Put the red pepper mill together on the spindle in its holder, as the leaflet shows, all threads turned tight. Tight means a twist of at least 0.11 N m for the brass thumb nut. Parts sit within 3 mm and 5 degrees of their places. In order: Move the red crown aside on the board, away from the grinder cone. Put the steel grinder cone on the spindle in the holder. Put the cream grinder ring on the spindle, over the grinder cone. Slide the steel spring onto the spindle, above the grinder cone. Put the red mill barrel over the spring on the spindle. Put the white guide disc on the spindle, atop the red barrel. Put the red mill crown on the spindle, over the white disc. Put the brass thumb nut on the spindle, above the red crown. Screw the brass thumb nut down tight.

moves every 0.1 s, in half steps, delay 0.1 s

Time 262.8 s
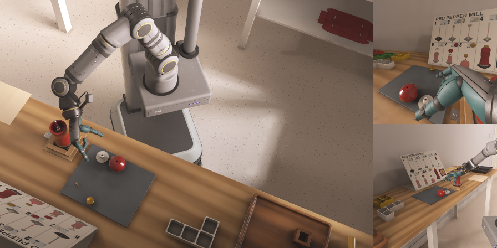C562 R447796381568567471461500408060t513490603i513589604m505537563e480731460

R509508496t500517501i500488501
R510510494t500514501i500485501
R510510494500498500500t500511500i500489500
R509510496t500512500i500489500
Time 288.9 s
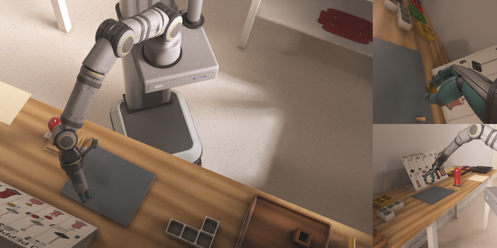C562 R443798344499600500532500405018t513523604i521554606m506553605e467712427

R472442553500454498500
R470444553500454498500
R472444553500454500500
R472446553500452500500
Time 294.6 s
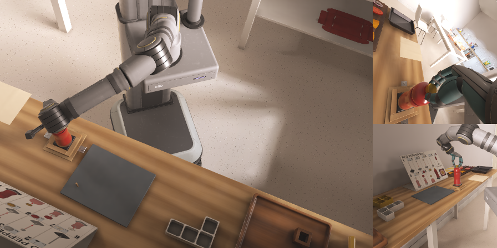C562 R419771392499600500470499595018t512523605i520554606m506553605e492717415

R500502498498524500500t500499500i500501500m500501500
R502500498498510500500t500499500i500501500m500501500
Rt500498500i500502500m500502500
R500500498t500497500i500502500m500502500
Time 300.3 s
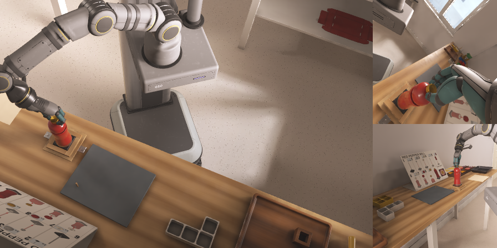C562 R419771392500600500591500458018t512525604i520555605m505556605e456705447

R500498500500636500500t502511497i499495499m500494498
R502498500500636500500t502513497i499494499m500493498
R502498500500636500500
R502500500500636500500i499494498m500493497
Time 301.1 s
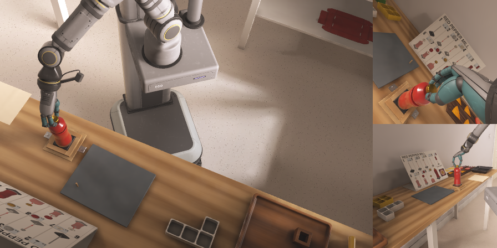C562 R419771392500600501465501406018t512524604i520554605m505556605e480685458

R500500498500584500500
R501500496500582500500
R501500496500582502500
R498500498500588502500
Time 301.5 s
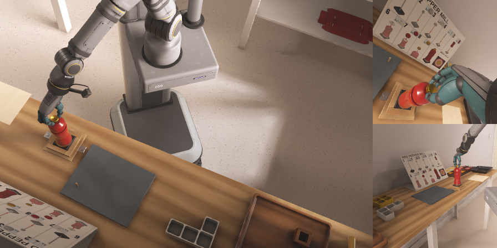C562 R419771392501600501423501436018t512525604i520554605m505555605e488684454

R498500498500606502500
R498498498502624502500
R498496498502636502500t503513496m500494498
R500498498502638502500
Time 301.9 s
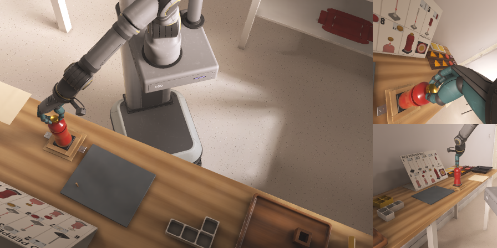C562 R419771392501600500400501500018t512524604i520554605m505555605e502692435

R501498496500638502500
R502500498500638502500
R502500498500638500500
R502502498500628498500
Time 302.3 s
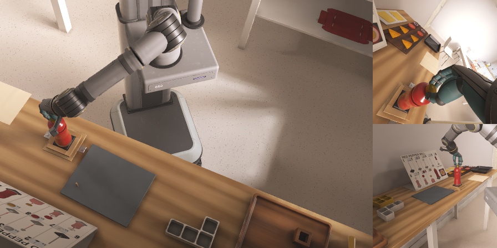C562 R418770392500600499425500566018t512525604i520554605m505556605e501704422

R502500500500602498500
R502500500500572498500t502508498i499496499m500496499
R502498500500544498500t500501500i500499500m500499500
R502500500500524498500t500499500i500501500m500501500
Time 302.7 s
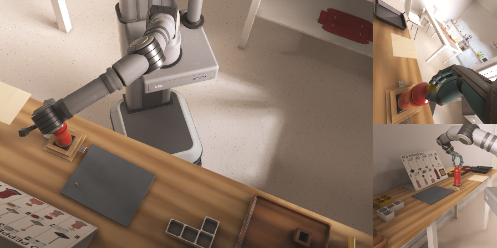C562 R419771392499600500481500598018t513524604i520555605m505556605e488717415

Rt500499500i500502500m500502500
R500500500500504500500t500499500i500502500m500502500
Rt500498500i500502500m500503500
Rt500497500i500503500
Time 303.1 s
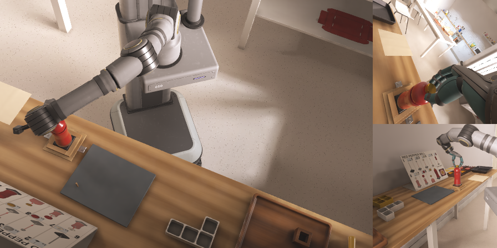C562 R419771392500600500491500600023t513522605i521557605m505558605e485719415

Ri500502500
Rt500497500
hold
R502498500500482500500t500499500
R502498500500460500500
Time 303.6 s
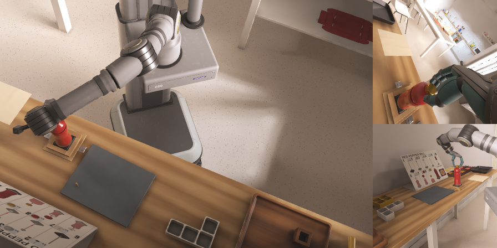C562 R419771392500600500491500600028t512518605i521559605m505560605e484719415

R500498500500428500500i499501500
R500498500500400500500
R500498500500382500500
R502498500500374500500
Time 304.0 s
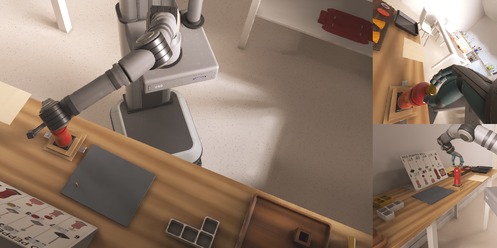C562 R419771392500600500449500586029t512518605i520560605m505560605e494712417

R502500500502374502500
R502500500502372502500
R500500498500372502500
R500502498500374500500
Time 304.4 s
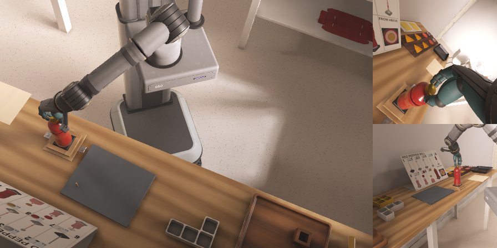C562 R419771392500600500404500528029t512518605i520560605m505560605e504698429

R500502498500384500500
R500500498500396500500
R500498498498408500500
R498496500498414500500
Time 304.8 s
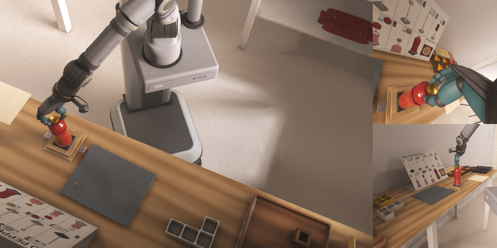C562 R419772392501600501411501455029t512518605i520560605m505560605e493685449

R498494500498418502500
R498494500500420502500
R498496498500414500500
R499498496498400498500
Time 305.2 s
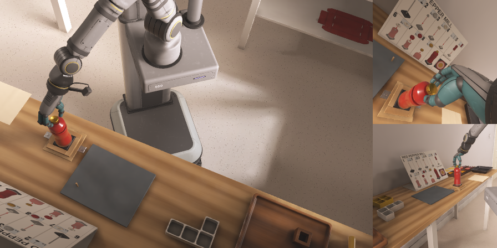C562 R419771392499600501437501422029t512518605i520560605m505560605e486684457

R499498496497386497500
R499498496497376497500
R499498496496372499500
R498500498498372500500
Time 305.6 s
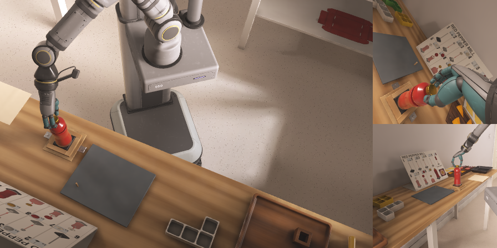C562 R419771392499600501499501400029t512518605i520560605m505560605e475687458

R500500500500372500500
R500500500500374498500
R500500500500374498500
R500502500500374498500
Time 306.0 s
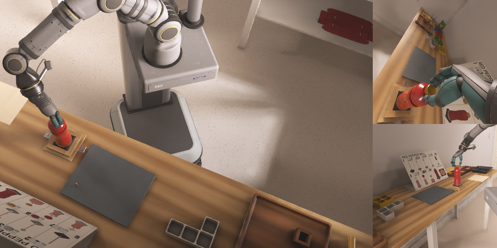C562 R419770392499600500569500427029t512518605i520560605m505560605e460697453

R502502500502388500500
R502500500502416500500
R502498498502448500500t500506500i500495500m500495500
R500498500500474500500
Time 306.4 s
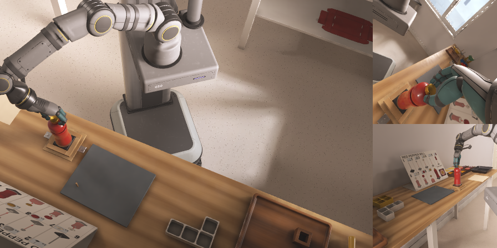C562 R419771392500600500599500484027t512520605i520559605m505559605e452713443

Rt500506500i500495500m500495500
R500498498500496500500t500502500i501500500m500499500
R502500498t501506498i500498499m500498499
Rt501511497i499495499m500496498
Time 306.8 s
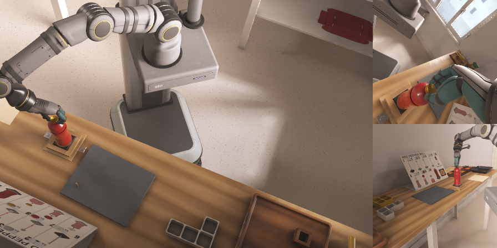C562 R418771392500600500599500489020t512523605i520556605m505555605e451715442

Rt501513496i499494499m500495498
hold
Rt501513496i499493498m499493498
hold
R502498500500510500500
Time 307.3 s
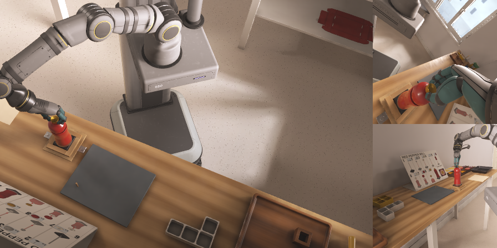C562 R419771392500600500599500489018t512525604i520555605m505555605e451715442

R502498500500532500500
R502498500500564500500
R500498498500596500500
R500498498500620500500
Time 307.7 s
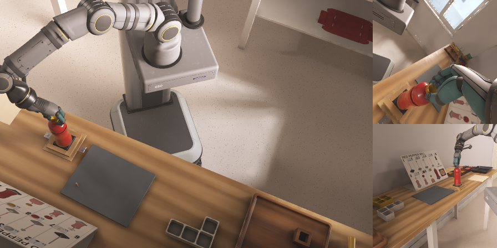C562 R419771392500600500591500459018t512524604i520555605m505554605e453708447

R502498498500632500500
R502498500500636500500
R502500500500638500500
R500500500500638502500
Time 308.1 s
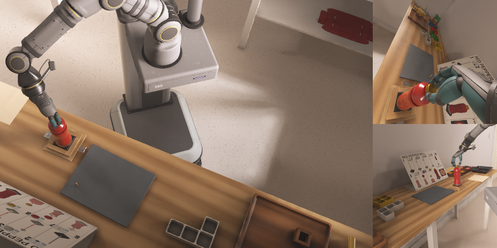C562 R419771392500600500544500410018t512524604i520555605m505554605e462696454

R500500500500638502500
R500500502500628502500
R502500500500610500500
R502500498500592500500
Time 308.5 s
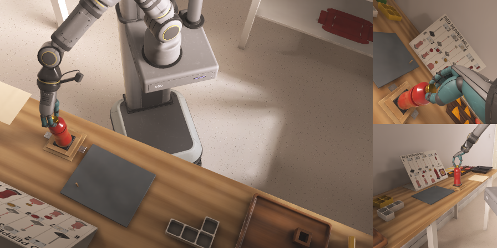C562 R419771392500600501459501409018t512524604i520555605m505554605e480685459

R501500496500584502500
R501500496500580502500
R501500496500580502500
R501500496502580500500
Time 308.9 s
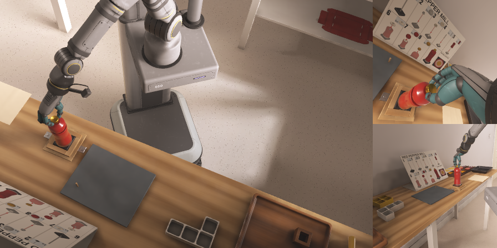C562 R419771392501600500424500435018t512524604i520555605m505554605e486684456

R500500498502592500500
R498498498503610503500
R498498498503626505500
R499496496505634505500
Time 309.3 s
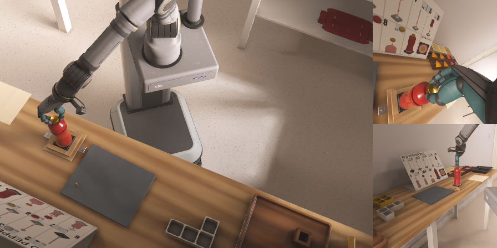C562 R419771392502600499400502497018t512524604i520555605m505554605e499689440

R501498496503638503500
R500498498502638500500
R500498498502636500500
R500498498502636500500
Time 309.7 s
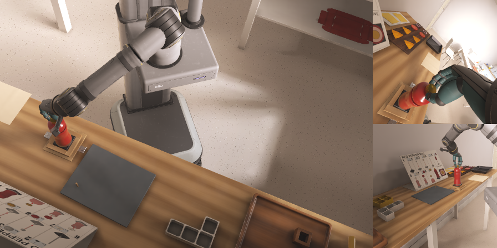C562 R419771392500600499430501571018t512524604i520555605m505554605e499704422

R502500498502620500500
R502500500502594498500t502512497
R502500500500562498500t501506499i499497499m500497499
R502498500500536498500t500499500i500501500m500501500
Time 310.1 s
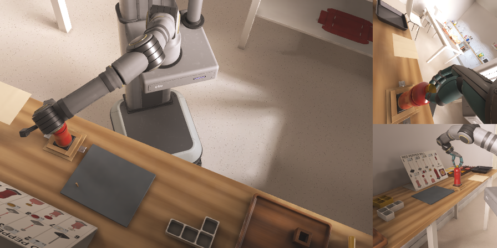C562 R419771392499600500479500598018t512524604i520555605m505554605e489715416

R500498500500518500500
R500500500500508500500t500499500i500502500m500502500
R500500500t500498500i500502500m500502500
Rt500497500i500503500m500503500
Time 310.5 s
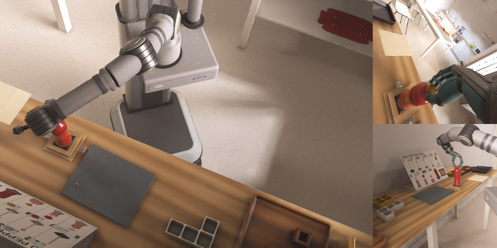C562 R419771392500600500491500600022t512522604i520558605m505557605e484718416

hold
Rt500498500i500501500m500502500
Rt501498500
hold
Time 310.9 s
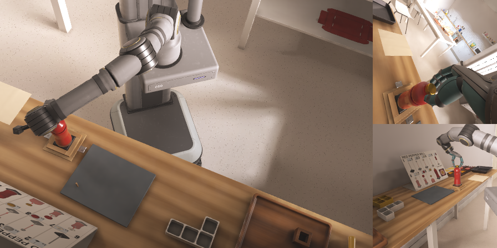C562 R419771392500600500491500600028t512519604i520560605m505560606e484718416

Rm501501500
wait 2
R500500500500476500500
R500500500500450500500
R500498500500418500500
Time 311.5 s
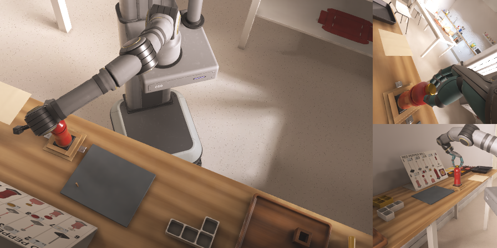C562 R419771392500600500489500599029t513519604i520560605m506560606e485717416

R500498500500394500500
R500498500500380500500
R502498500502374500500
R502500500502374502500
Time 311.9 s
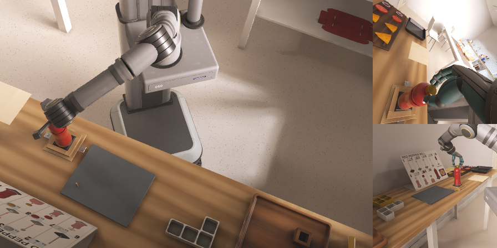C562 R418771392500600499437501578029t513518604i520560605m506560606e497707421

R502500500500374502500
R500502498500374500500
R500502498500376500500
R500500498500386500500
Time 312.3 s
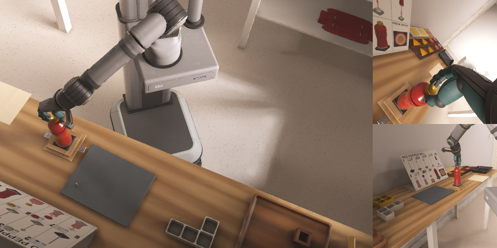C562 R419771392500600500400500504029t513518604i520560605m506560606e500689439

R500498498498398500500
R500496498498410500500
R498496500498416502500
R498496500500420502500
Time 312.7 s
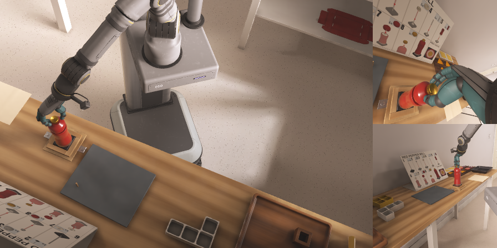C562 R419772392501600501412501452029t513518604i520560605m506560606e492685450

R498496500500420502500
R498496498500410500500
R499496496498398498500
R497496495497386497500
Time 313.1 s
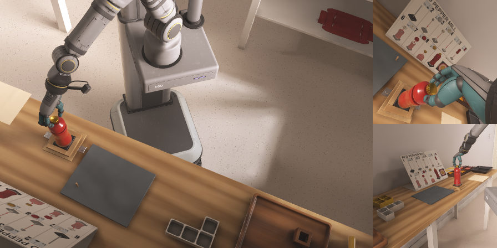C562 R419771392499600502445501416029t513518604i520560605m506560606e483684458

R499498496497378497500
R498498498497374497500
R500500498498372498500
R500500500500372500500
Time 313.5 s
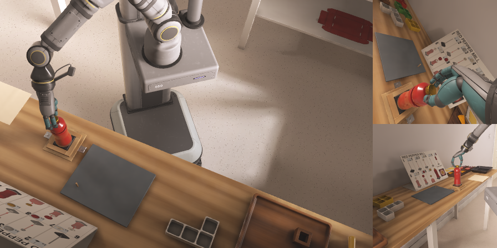C562 R419771392499600501512501401029t513518604i520560605m506560606e470689458

R500502500500374500500
R500502500500374500500
R500502500500376498500
R500500500500396498500
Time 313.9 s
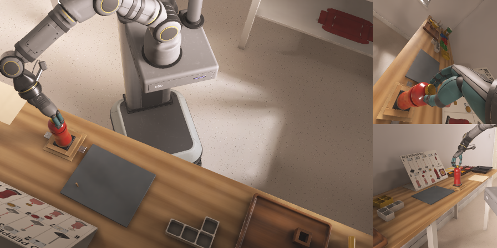C562 R419771392499600500577500437029t513518604i520560605m506560606e456702452

R502498500502426500500t500501500i500499500m500498500
R502498500502458500500t500505500i500495500m500494500
hold
R502500498500492500500t500505500i500495500m500495500
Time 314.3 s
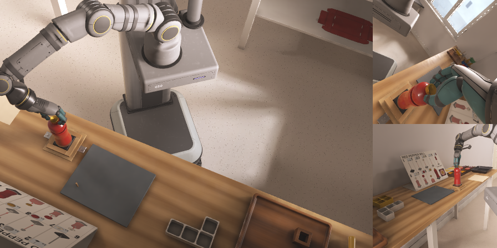C562 R418771392500600500598500483026t513520604i520558605m506558606e451713444

Rt500501500i500499500m500498499
Rt500506498i500498499m500496498
Rt501511497i499496499m499495498
Rt501514496i499495498m499494497
Rt501512497
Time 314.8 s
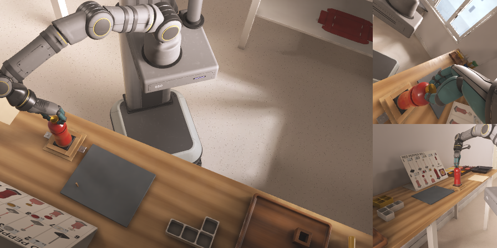C562 R419771392500600500599500486018t513524604i520555605m505555605e451714443

Rt500512497i499494499m500493498
Ri499494499
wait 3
R502498498
hold
hold
R500498498500522500500
R500498498500550500500
R500498500500586500500
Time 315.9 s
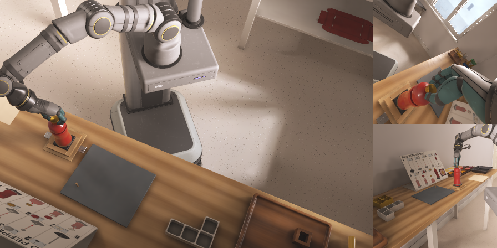C562 R419771392500600500598500480018t513524604i520554605m505554605e451714443

R502498500500612500500
R502500500500628500500
R502498500500634500500
R500500500500636500500
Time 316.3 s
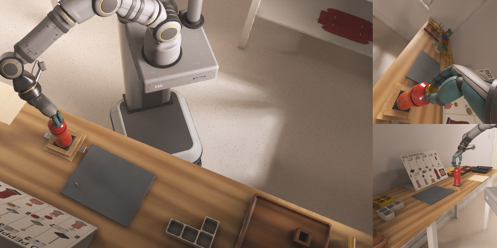C562 R419771392500600500566500424018t512523604i520554605m505554605e457701452

R500500500500636500500
R500500500500636500500
R502500500500634502500
R502500500500618502500
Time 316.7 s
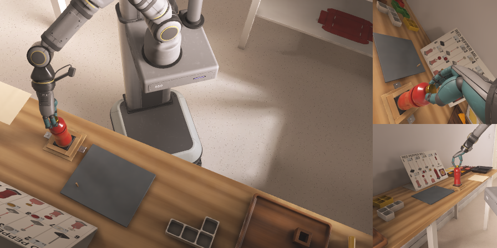C562 R419771392500600501490501401018t512523604i520554605m505554605e472688459

R500500500500600502500
R500500498500586502500
R501500496500580500500
R501500496500578500500
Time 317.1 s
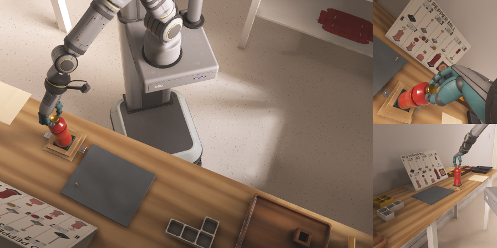C562 R419771392500600501435501424018t512524604i520554605m505554605e484684458

R501500496500580500500t503513496
R500500498500586500500
R498500498502604502500
R498498500502622502500
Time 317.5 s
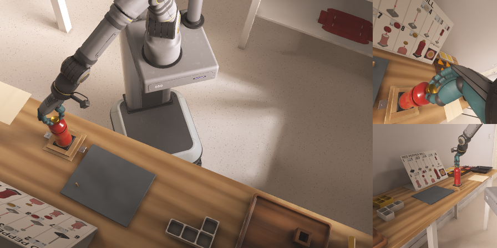C562 R419771392502600499404502471018t512524604i520554605m505554605e495686447

R498498498503632505500
R500498498503636503500
R500498498502638502500
R500498498500638500500
